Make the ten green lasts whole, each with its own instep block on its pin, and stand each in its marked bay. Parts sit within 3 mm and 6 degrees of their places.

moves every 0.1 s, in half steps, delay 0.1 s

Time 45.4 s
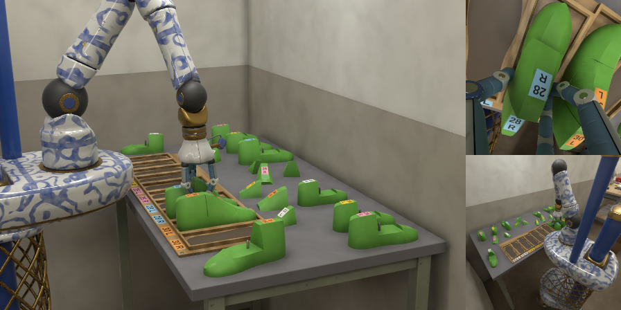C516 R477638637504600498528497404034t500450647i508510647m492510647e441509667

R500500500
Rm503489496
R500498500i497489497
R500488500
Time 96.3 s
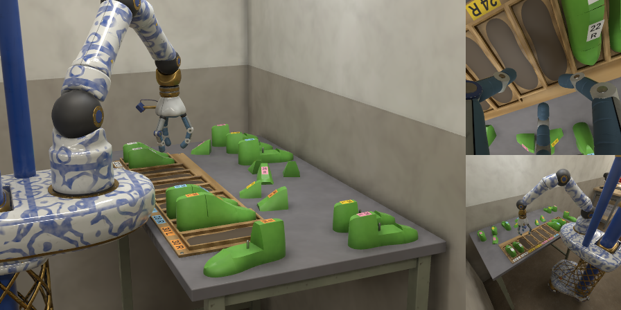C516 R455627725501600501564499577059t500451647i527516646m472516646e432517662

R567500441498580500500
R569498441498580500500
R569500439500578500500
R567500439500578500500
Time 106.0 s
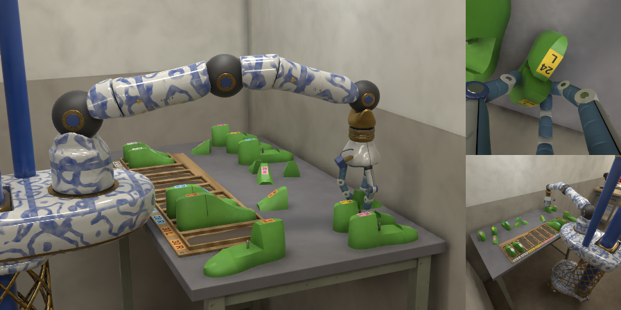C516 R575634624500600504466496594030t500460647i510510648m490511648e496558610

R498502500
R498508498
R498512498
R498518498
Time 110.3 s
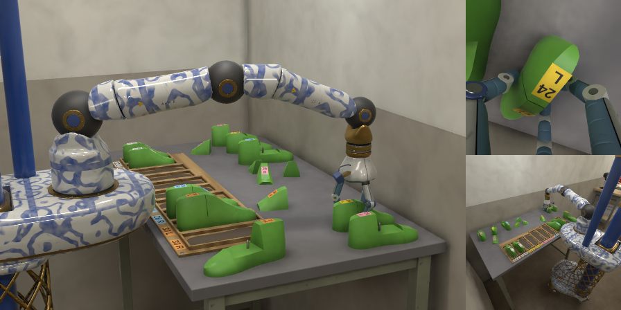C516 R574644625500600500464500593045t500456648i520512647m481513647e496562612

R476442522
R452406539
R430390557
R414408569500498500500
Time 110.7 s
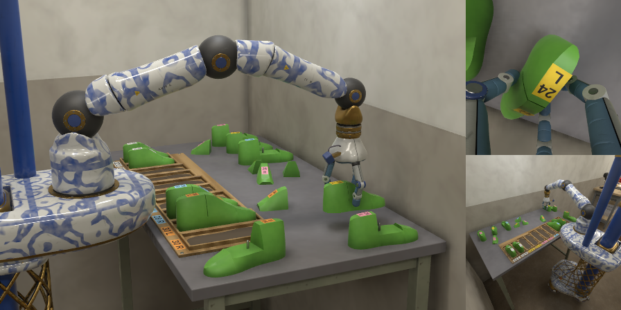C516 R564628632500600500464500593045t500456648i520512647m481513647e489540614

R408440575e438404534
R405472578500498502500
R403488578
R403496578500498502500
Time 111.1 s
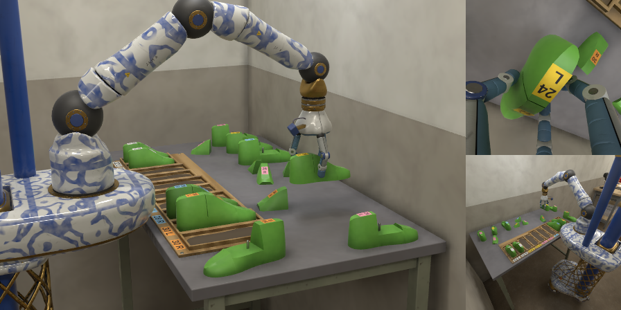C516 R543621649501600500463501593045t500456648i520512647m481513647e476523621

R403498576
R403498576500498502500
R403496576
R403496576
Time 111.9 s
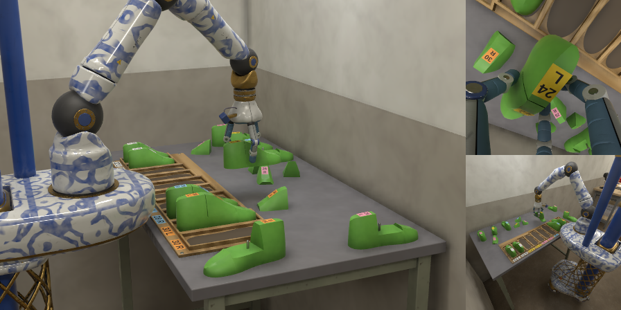C516 R502621681501600500461501592045t500456648i520512647m481513647e456511635

R403498576
R403498576500498500500
R403498576
R403498576
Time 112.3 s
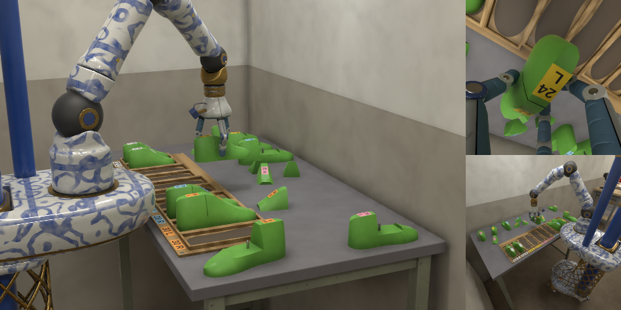C516 R481621698501600499460501592045t500456648i520512647m481513647e448510642

R403498576
R404498574500498502500
R404498574
R404500574502498500500
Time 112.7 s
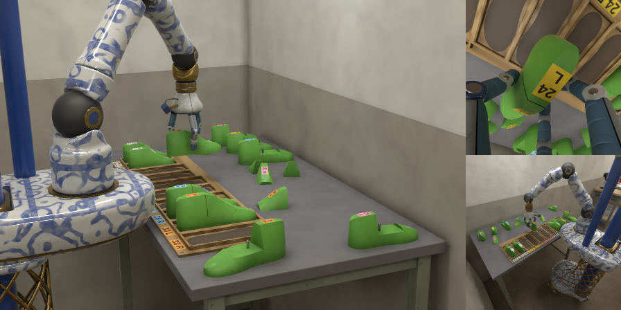C516 R460621714500600499459501591045t500456648i520512647m481513647e441512651

R406500574
R412504569
R421510560500498500500
R441514544
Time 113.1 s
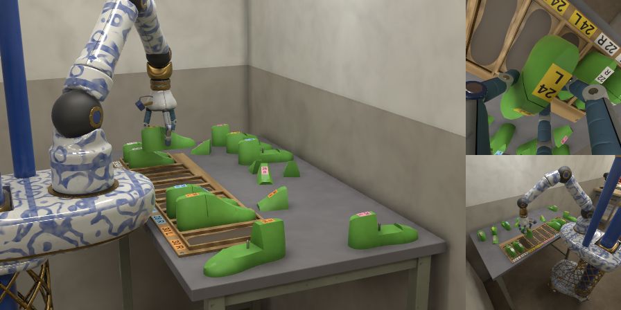C516 R441622729501600500458501591045t500456648i520512647m481513647e434518661

R465514526
R487508513
hold
hold
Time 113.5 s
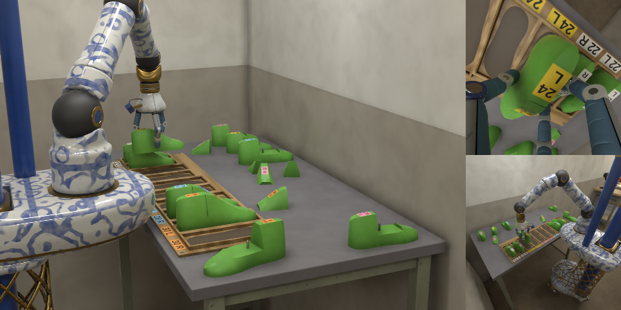C516 R436625733501600500458501591045t500456648i520512647m481513647e433520665

R500496498
hold
hold
R500506498502502502500
R500520496504502504500
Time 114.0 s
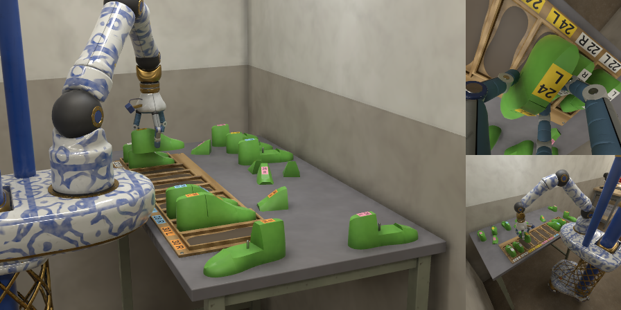C516 R436625733501600500458500591045t500456648i520512647m481513647e433520664

R500548496502502502500
R500568498
R500562500
R500540498
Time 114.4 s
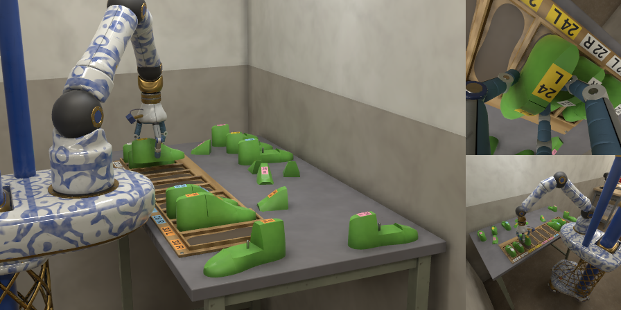C516 R436636733499600501459499591045t500456648i520512647m481513647e435525668

R500524498
R498518498
R500512500
R500508500
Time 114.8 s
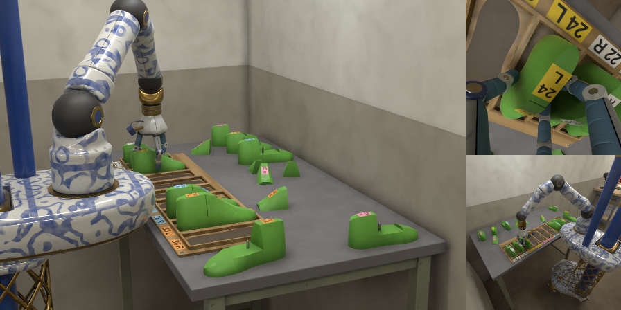C516 R436641733499600501459498591045t500456648i520512647m481513647e435527670

hold
hold
Rt500492500i507504500m493504500
Rt500484499i506503499m494503499
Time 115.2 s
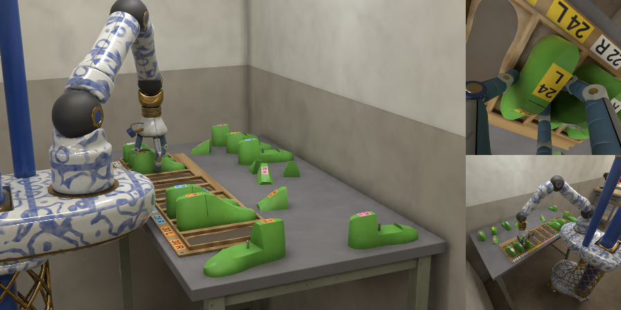C516 R436643733499600501459498591045t500456648i520512647m481513647e435528671

Rt500482499
R500502500t500490499i506503500m494503500
Rt500503499i503502500m496501500
Rt500509500i501501500
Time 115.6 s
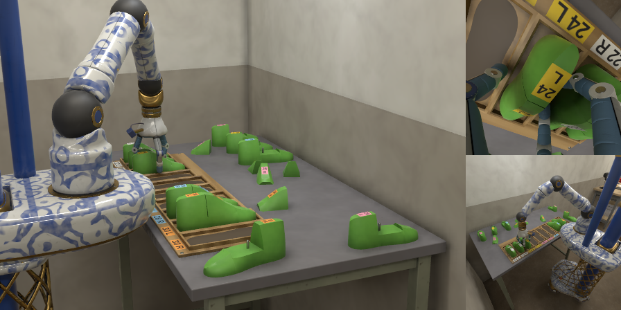C516 R436643733499600501459498591066t500439647i527516647m474517647e435528671

Rt500508500m499499500
Rt500505500
hold
hold
hold
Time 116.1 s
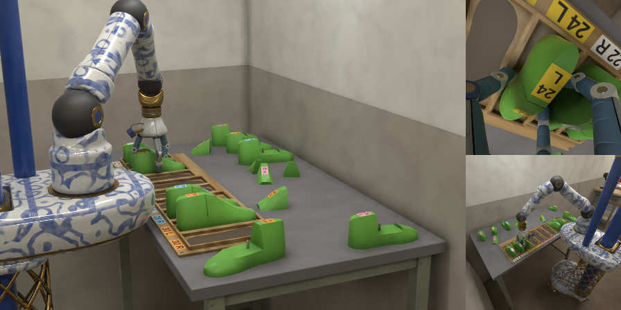C516 R436643733499600501459498591061t500449647i528517647m472516647e435528671

R500468498
R500436498
R502414496500502500500
R509412495500508500500
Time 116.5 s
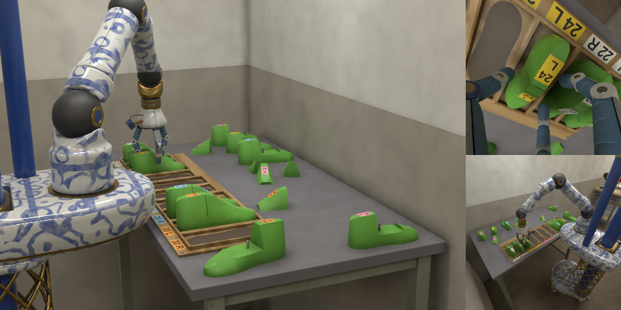C516 R436634732499600502459498591061t500449647i528517647m472516647e434525668

R522440482500522500500
R540474466500540500500
R560492448498560502500
R573498435498574502500
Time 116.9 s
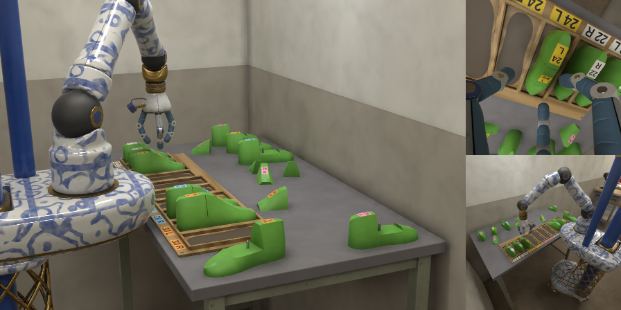C516 R445623726499600502487498599061t500449647i528517647m472516647e435515659

R580500428498582500500e501476468
R580500428498584500500
R580498430498584500500
R584498429498582500500
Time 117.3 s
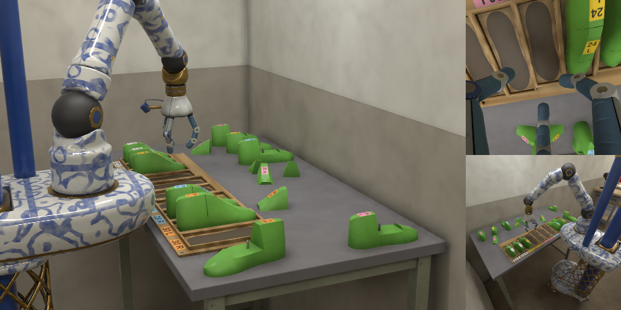C516 R462623710500600502548499588061t500449647i528517647m472516647e436511652

R582500428498582500500
R582500428498582500500
R580500428498582500500
R580500426498584500500
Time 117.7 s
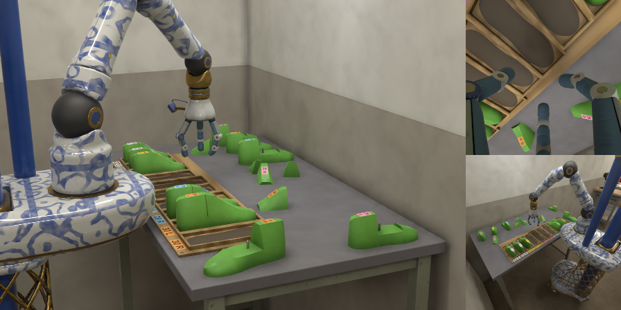C516 R479623695500600501590500543061t500449647i528517647m472516647e439509647

R582500428498584498500
R582500428498582500500
R582500428498582500500
R582500428500582500500
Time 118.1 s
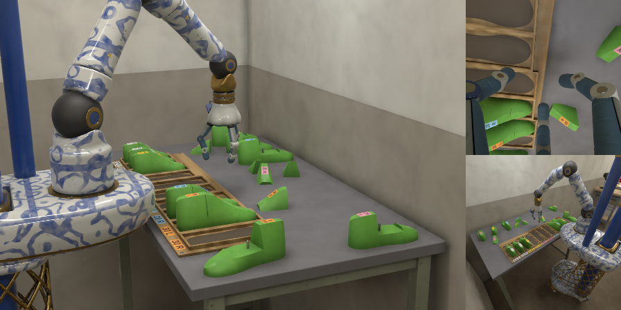C516 R497623679500600500598500481061t500449647i528517647m472516647e445510645

R580500428500582498500
R580500426498584498500
R580502428498584500500
R580506430500582500500
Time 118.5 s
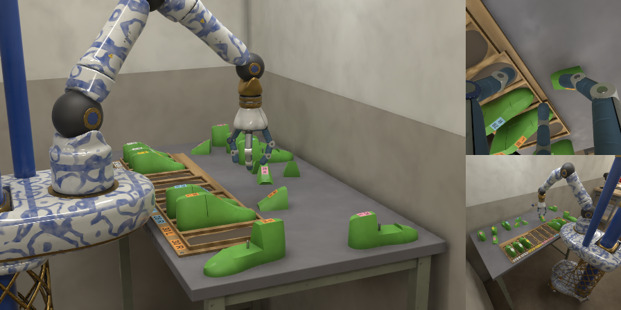C516 R514624663500600500568500427061t500449647i528517647m472516647e452514645

R576514434500576500500
R565524441500566498500
R547526457500548498500
R529522473500530498500
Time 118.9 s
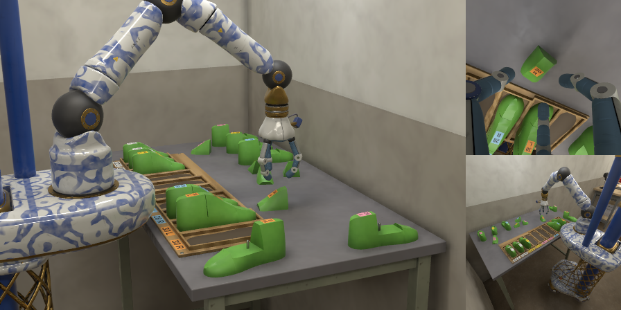C516 R527627652499600501529501404061t500449647i528517647m472516647e460519645

R513512487498514498500
R504504496498504500500
R500500502500500500500
R498500500
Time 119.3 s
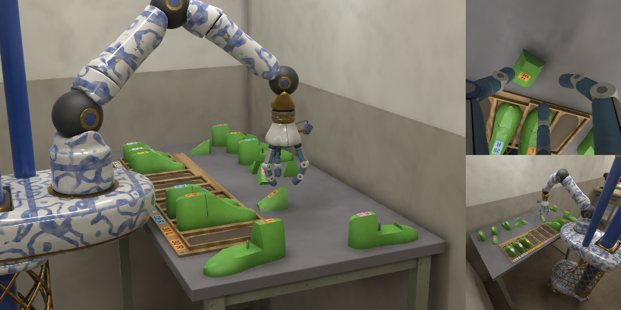C516 R530629650500600500519500402061t500449647i528517647m472516647e463523645

hold
Rt500489500i494496500m507496500
Rt500488500i495497502m505497502
Rt500489499i495497501m505497501
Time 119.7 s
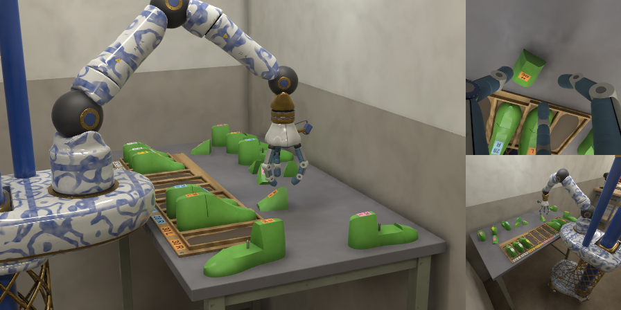C516 R530630650500600500519500402061t500441647i524514647m476514647e463522645

R500498500t500492500i495497501m505497501
Rt500494500i495496500m506497500
Rt500495500i494496500m506496500
R500500500t500495500i493496499m507496499
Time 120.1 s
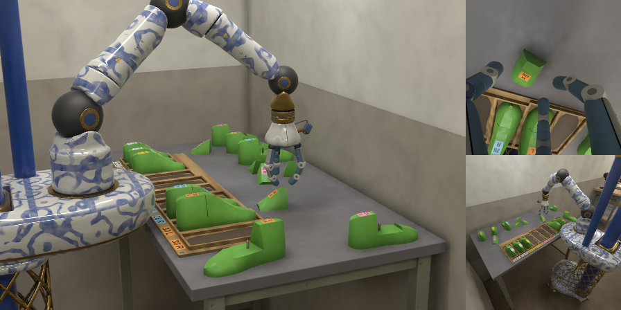C516 R530629650500600500519500402058t500432647i519511648m482511648e463522645

Ri493496499m507496499
Ri493496498m506496498
hold
Ri498499499m502499499
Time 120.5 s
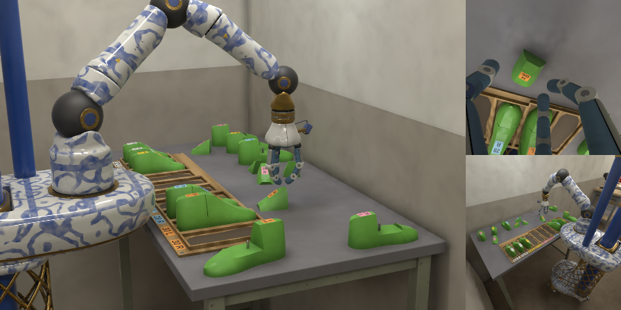C516 R530629650500600500519500402050t500428646i512507647m488507647e463522645

hold
hold
R498526500500502498500
R496554498500504498500
R498570498502504498500e522532516
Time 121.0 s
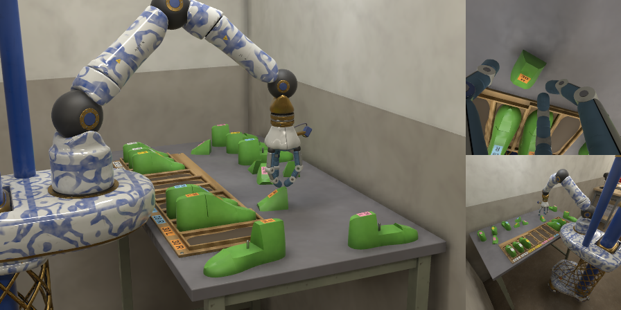C516 R530633650501600500518500402048t500428646i510506646m489506646e464523646

R500568500e523536514
R498554502e519528508
R498534502500500500500
R498516500
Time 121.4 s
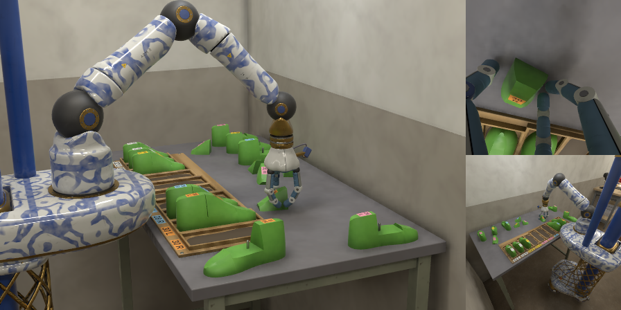C516 R530646650501600501517501401048t500428646i510506646m489506646e468530648

R500504500
hold
hold
Rt500522502
Rt500523502
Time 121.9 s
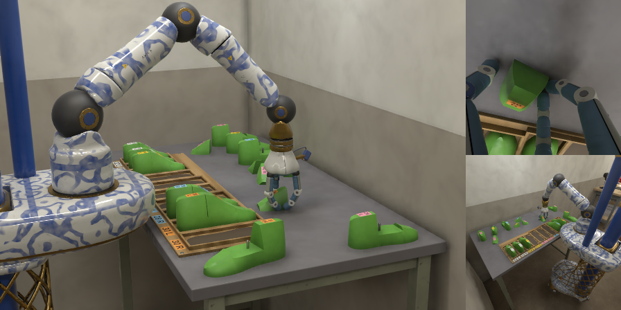C516 R530647650501600501517501401045t500433647i510506646m489506646e469531649

Rt500521501
Rt500525497
Rt500525496i499497500m501496500
Rt500525496i499493500m501492500
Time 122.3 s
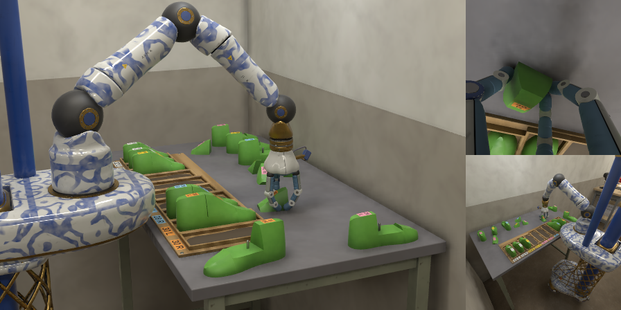C516 R530647650501600501517501401037t500451648i510511647m490512647e469531649

Rt500524495i498487499m502487499
Rt500524495i497486498m504486497
Ri495485495m506485494
hold
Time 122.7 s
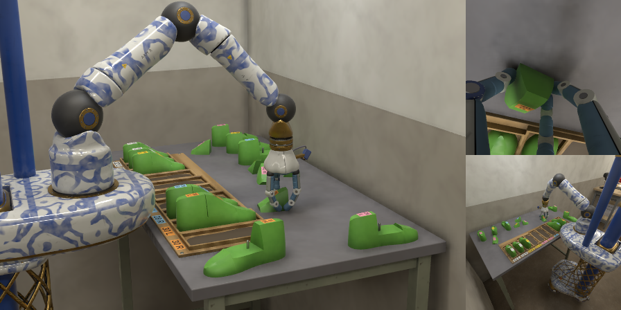C516 R530647650501600501517501401037t500452648i510511649m490512649e469531649

hold
R498476486500498500500
R493444467500496500500
R487410438498492500500
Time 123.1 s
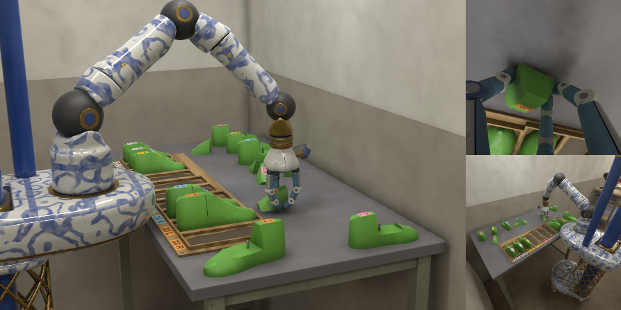C516 R529643648501600501518501402036t500452648i510511649m491512648e468529648

R479394411498488500500
R475408393498486500500
R472436382496484502500
R473468378496484502500
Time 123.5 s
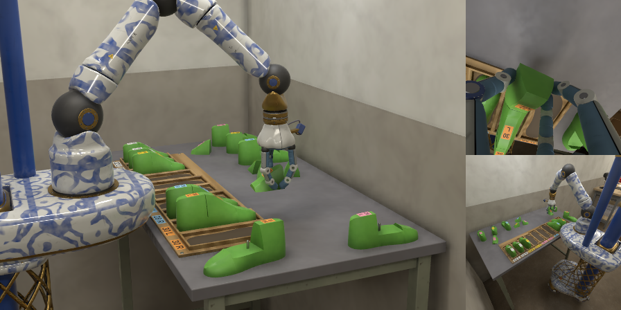C516 R524624628502600500526500404036t500452648i510511649m491512648e460515637

R471490376496484502500
R471498374496484502500
R471498378496484500500
R471498378496484500500
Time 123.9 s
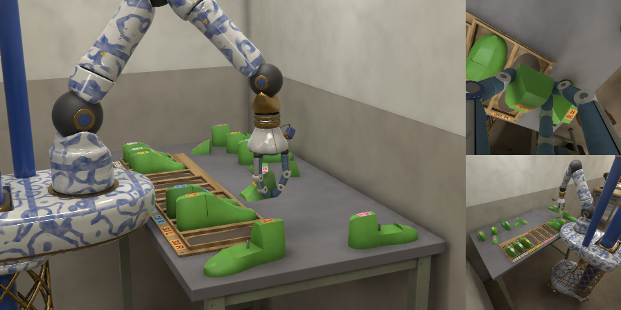C516 R518622602502600498538497408036t500452648i510511649m491512648e458508624

R471500380496484500500
R472502388498486500500
R476504401498488500500
R484506426498492500500
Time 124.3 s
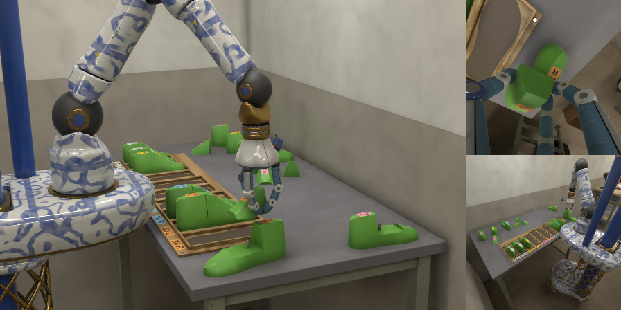C516 R512623575503600497549495413036t500452648i510511649m491512648e459506610

R489508455498494502500
R494504481
hold
hold
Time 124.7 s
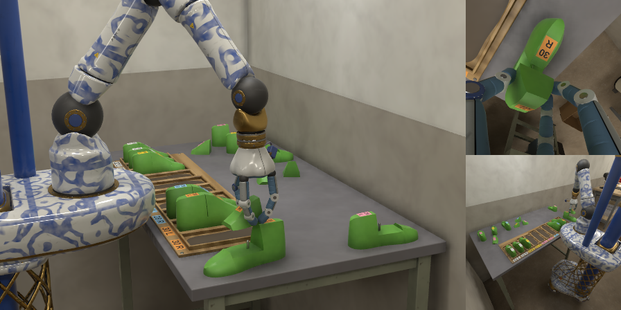C516 R510624569503600496552495414036t500452648i510511649m491512648e460507607

hold
R498520502498502500500
R496540504
R498544504
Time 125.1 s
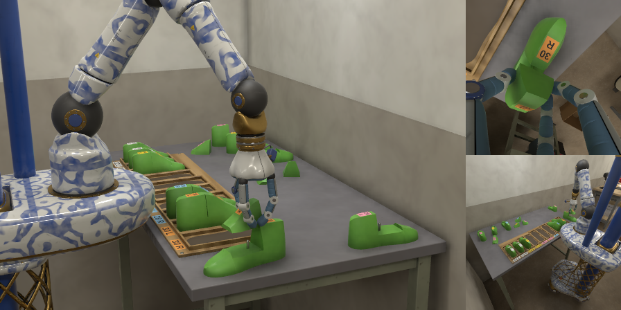C516 R510628569503600495551494414036t500452648i510511649m491512648e462509607

R498536502
R500520502
hold
R500500500
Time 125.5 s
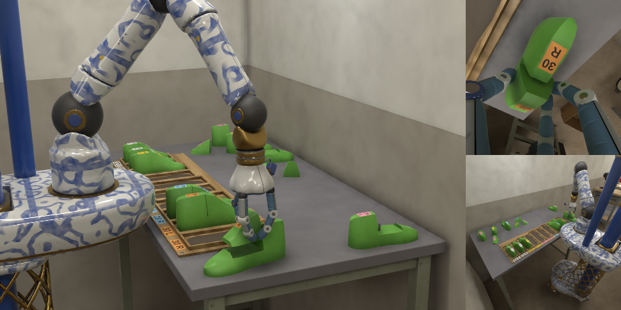C516 R510633569503600495551494414036t500452648i510511649m491512648e465511606

hold
hold
R502502500500500502500
R502508500
R502514500
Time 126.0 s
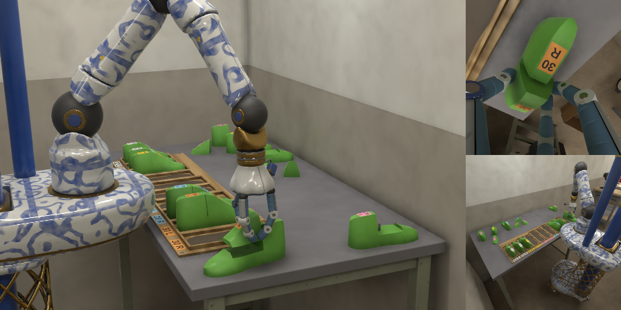C516 R510634569502600495551494414036t500452648i510511649m491512648e466511606

R500518500
R498518500
R498518500502500500500
R498516500
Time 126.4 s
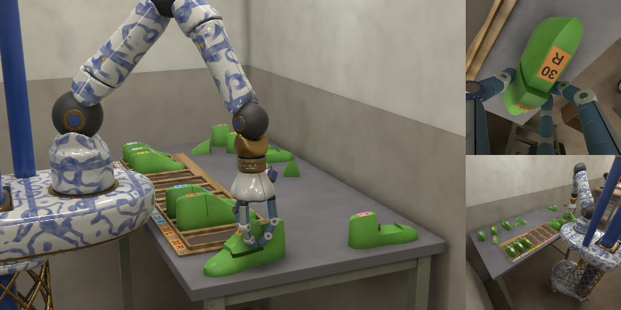C516 R510638569502600495551495414036t500452648i510511649m491512648e469514605

R500512500
hold
R500502500
R500502500
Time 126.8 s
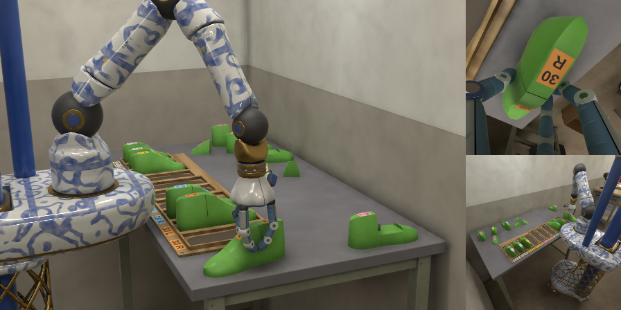C516 R510639570502600496551495414036t500452648i510511648m491512648e470514605

hold
Rt500498500i506503500m494503500
Rt500481498
Rt500481498i506503499m494503499
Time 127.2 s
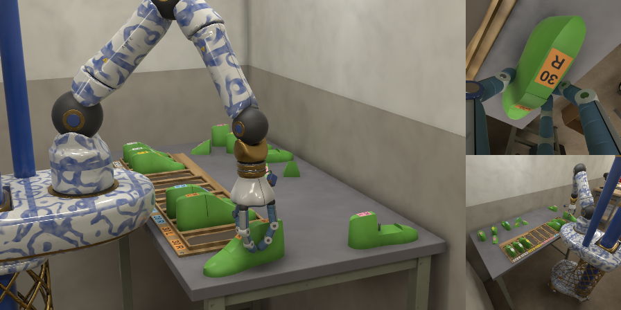C516 R510640570502600496551495414044t500447648i513513648m488513648e470514605

Rt500481497i507503500m494503499
Rt500490499i507502500m492502500
Rt500496501i506500500m493500500
Rt500501501i504499499m495499500
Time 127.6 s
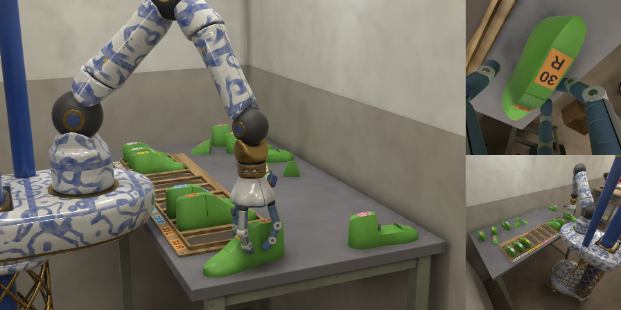C516 R510640570502600496551495414066t500428646i521515648m480515647e470515605

Rm498498500
R500500500t500502500i501499499
Rm499499500
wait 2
R505508494506490501500t500501500
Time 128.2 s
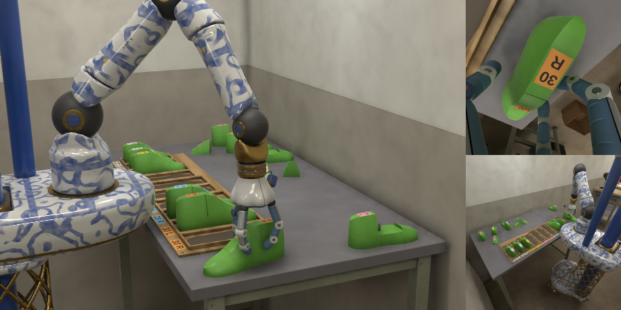C516 R510640570502600496551495414065t500431646i522513647m477514647e470515605

R509518491510482503500
R507524495508488503500
R502524500504496500500
R500514502
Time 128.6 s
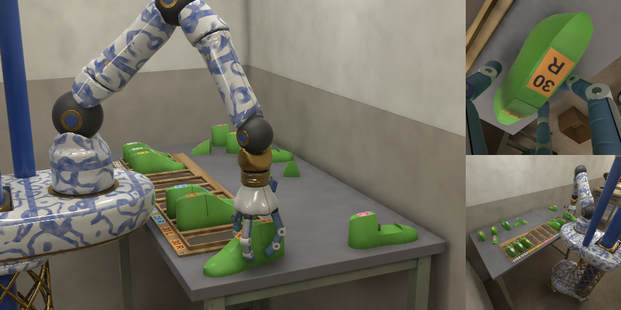C516 R511644569500600500558500418065t500432646i522513647m477513647e472517600

hold
R500500500
hold
Rt500513501
Rt500525501
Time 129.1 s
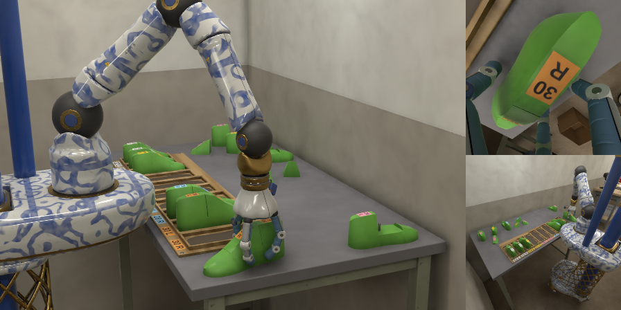C516 R511645569501600501558500419064t500432646i522513647m477513647e473518599

Rt500514504
Rt500522499
Rt500527496i501498500m500497499
Ri502496500m501494498
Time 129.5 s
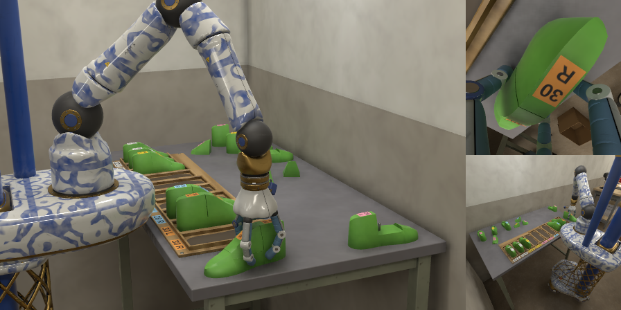C516 R511645569501600501558500419056t500448649i522516647m477517647e473518599

Ri503491499m501488497
R500500500t500521497i501487498m503485496
Ri499486498m505484496
Ri497485497m507483495
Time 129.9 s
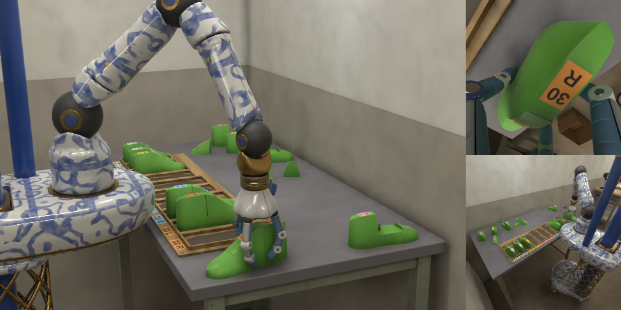C516 R511645569501600501558500419056t500452648i523518647m477520647e473518599

hold
hold
R498472504500490500500
R495440510500476500500
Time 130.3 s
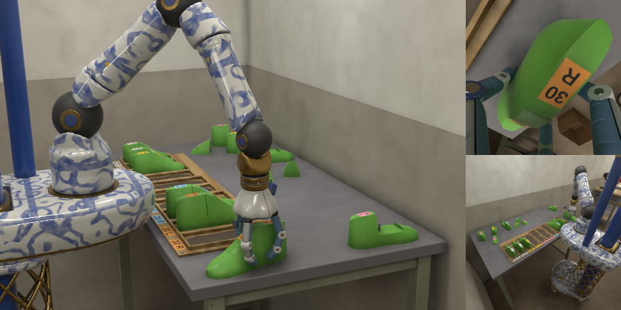C516 R511645569501600501559500419055t500451648i523517647m478519646e473518599

R490408519500458500500
R485388527500440502500
R482402532500426502500
R480432534500418502500
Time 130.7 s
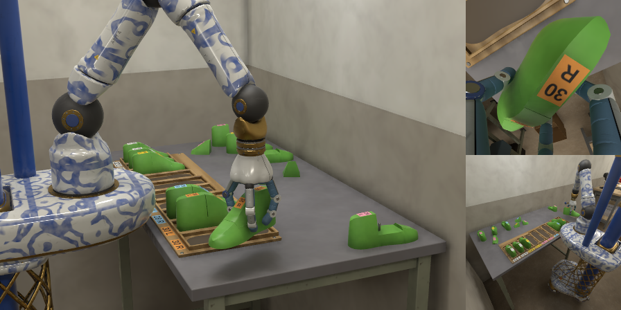C516 R508623574501600501587500452055t500450648i523517647m479519646e457505603

R482464536500414500500
R482484536502414500500
R480496536502416502500
R480498536500416502500
